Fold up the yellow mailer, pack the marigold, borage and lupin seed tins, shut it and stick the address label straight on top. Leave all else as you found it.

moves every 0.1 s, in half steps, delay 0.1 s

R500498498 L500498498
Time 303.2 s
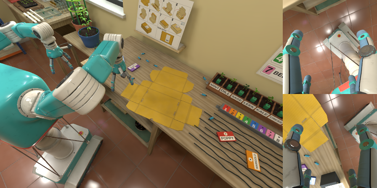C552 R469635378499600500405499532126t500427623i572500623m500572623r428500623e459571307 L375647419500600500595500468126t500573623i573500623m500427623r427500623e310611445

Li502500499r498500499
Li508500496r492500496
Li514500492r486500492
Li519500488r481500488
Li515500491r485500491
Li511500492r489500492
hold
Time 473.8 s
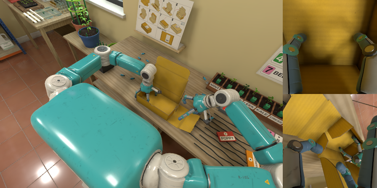C552 R563653348458585533433447551039t500473611i593500611m500526611r404500608e600614260 L507683390499600502514503401120t500566623i566500623m500433623r433500624e443628419

R544478466
R525488481 Lm500502500
Lt500498501
R502498500
hold
Lr501500500
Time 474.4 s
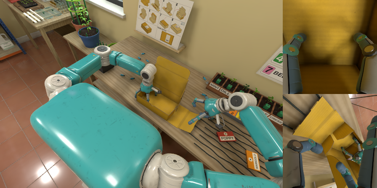C552 R569650344458585533433447551039t500473611i593500611m500526611r404500608e599612255 L507683390499600502514502401118t500566623i566500623m500435623r434500624e443628419

hold
R502512500 Lm500499500
R502534500 Li499500500r501500500
R506556496502500502500
R510570492502500504500
R519572487502500504500
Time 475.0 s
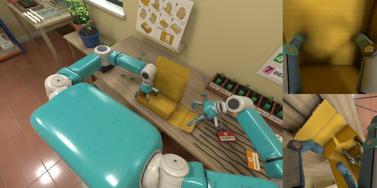C552 R569657344457584533433446551039t500473611i593500611m500526611r404500608e600615254 L507683390498600502514502401119t500566623i566500623m500434623r435500623e443628419

R525564481504500504500 Lt500499501m500500499
R525554479
R517546485502500502500e498506490 Lr501500500
R506542494502500502500e500508500 Lr499500500
R498536504502500502500e502518506 Li499500501r499500500
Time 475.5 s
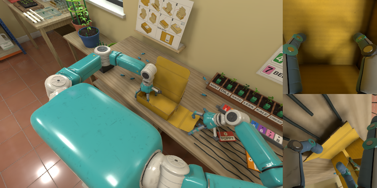C552 R574674340454582535435443550039t500473611i593500611m500526611r404500608e599620249 L507683390498600501514502401118t500566624i566500623m500434623r435500623e443629419

R492528508e502524508 Lt500499500
R483520511e501522512
R479512517e503516516 Lm500500501r501500500
R473508521e505510522
R469502523t500499501 Li500500501
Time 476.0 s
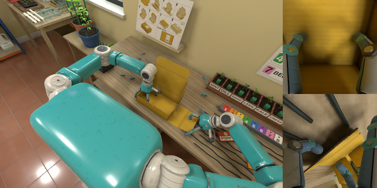C552 R572680342454581536435442549038t500474610i593500611m500526611r404500608e599624252 L507683390498600502514502401119t500566623i566500623m500434623r433500623e443628419

R467496524502500504500
R471486523502500502500t500498502 Lt500499500
R475478519500500500500
R479470517498500498500
R479468517496500496500
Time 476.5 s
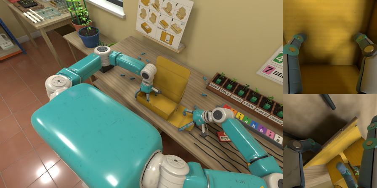C552 R564678348454582535435442550041t500472612i593500611m500526611r404500608e601625259 L507683390499600502514502401119t500566623i566500624m500434623r434500623e443629419

R477466519496500496500t500501499 Lt500500501r501500501
R473466521496500496500t500502499
R471466525t500503499 Li501500500
R467468526t500503499
R463472528500500500500t500504499 Lm500501500
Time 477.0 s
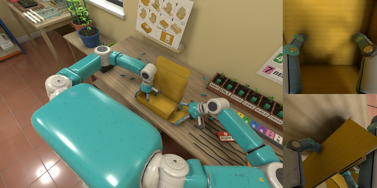C552 R558670353458584533433446551041t500471612i593500611m500526611r404500608e601623266 L507683390499600502514502401119t500566624i566500624m500434623r434500623e443629419

R461476530 Li501500499
R458482532t500504499 Lt500500499
R456486534t500504499i502500498e496498550
R465492528i503500498
R479496515
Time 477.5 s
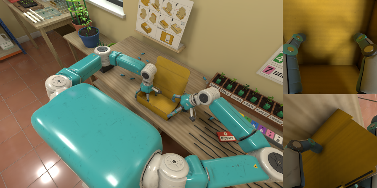C552 R546664361458585532432447552040t500473611i593500612m500526611r404500608e600622280 L507683390498600502514502401119t500566623i566500623m500434623r434500623e443629419

hold
R496498504i503500496
R498498502i502500498 Lt500499501r502500500
R500498498t500504498i501500499 Li500500501m500499500
R515500489t500505498
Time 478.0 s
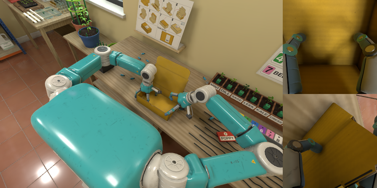C552 R545664362458585532433447552040t500473612i596500608m500526611r403500608e600622280 L507683390498600502514502401119t500566623i566500623m500434623r434500623e443629419

R533504474 Lr501500500
R552504460
R560498453
R566492449t500501500 Lm500501500
R569488445t500498501
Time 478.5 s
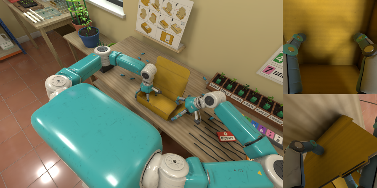C552 R557664353458584533433446551036t500477610i596500608m500526611r403500608e601620265 L507683390498600502514502401120t500566623i566500623m500433623r435500623e443629419

R564474449t500497501 Lr499500500
R552456460t500497501
R537446474
R521444485e495470488
R510456492e496478496
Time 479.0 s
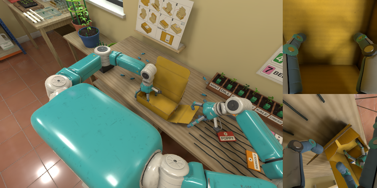C552 R570656343458584533433446551039t500474611i596500608m500526611r403500608e599614254 L507683390498600502514502401119t500566623i566500623m500434623r434500623e443629419

R504480496e498492496 Li501500501
Re500500502 Lr501500501
hold
Li501500500
R500500500t500498502i499500501m500502502r501500501
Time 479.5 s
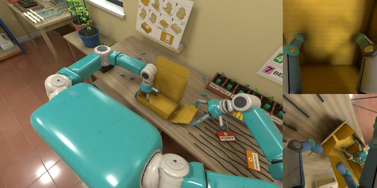C552 R571650342458585533433447551039t500474611i596500608m500526611r403500608e599611253 L507683390499600502514502401119t500566623i566500624m500434623r433500623e443628419

Rt500488508i493500505m500512509r507500505
Rt500473514i485500511m500528514r515500511
Rt500464511i480500513m500538511r520500513
Rt500469504i482500510m500534504r518500510
Rt500478498i488500506m500522498 Lr502500500
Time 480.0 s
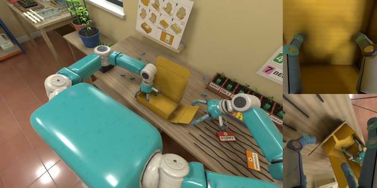C552 R571650342458584533433446551088t500449625i585500617m500551625r415500617e599611253 L507683390499600502514502401119t500566623i566500624m500434623r433500623e443628419

hold
Rm500504499 Li501500499m500499500
hold
R502502498502494498500t500510500i491500500m500491500r509500500
R506506494508488496500t500513500i487500500m500488500r512500500
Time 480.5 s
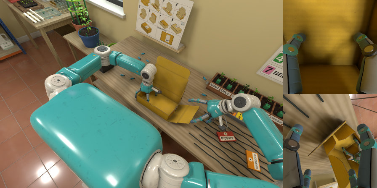C552 R571650342458584533433447551126t500427623i573500623m500573623r427500623e599611253 L507683390498600502514502401120t500566623i566500623m500433623r435500623e443628419

R511512488516478495500t500512500i488500500m500489500r512500500 Lm500501500
R515518483524466493500t500508500i489500500m500490500r511500500
R517522481528458491500t500506500i488500500m500489500r511500500
R519524479531456489500t500505500i488500500m500489500r511500500 Lr500500501
R517524479533456490500t500505500i488500500m500489500r511500500 Lt500498500i501500501
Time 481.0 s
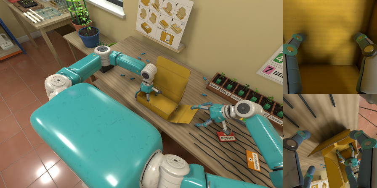C552 R575655338453580536419444518096t500444623i553500623m500554624r446500623e597613246 L507683390498600502515502401119t500566623i566500622m500434623r434500623e443628419

R517524477535458490500t500506500i495500500m500491500r505500500
R515524481530464491500t500507500i495500500m500496500r505500500e493504480 Lt500498501r501500500
R511526488526474495500t500508500i497500500m500496500r504500500e495508484
R504526496522484503500t500501500i494500499m500494499r506500499e497512488 Lr502500500
R500526500516492509500t500511499i477500496m500477495r522500496
